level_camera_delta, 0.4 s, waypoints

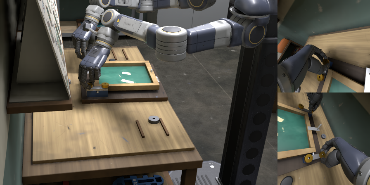R -181 649 1574, 0 100 0, -51 0 -86, 15, tips 8 32 123, 24 61 125, 6 62 124, -10 40 62, -21 39 56. L -140 649 1313, 1 100 -1, 57 0 82, 15, tips 22 -31 124, 24 -62 126, 6 -59 124, -10 -40 61, -21 -40 56. Base. Camera 727, 2 46 89, 100 -5 0

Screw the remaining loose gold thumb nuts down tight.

R499500500500502500485t514529489i498488496m500487494r500501496l500501497 L497499501500502500485t492472488i497518493m499509496r500499496l500499497 B500500500
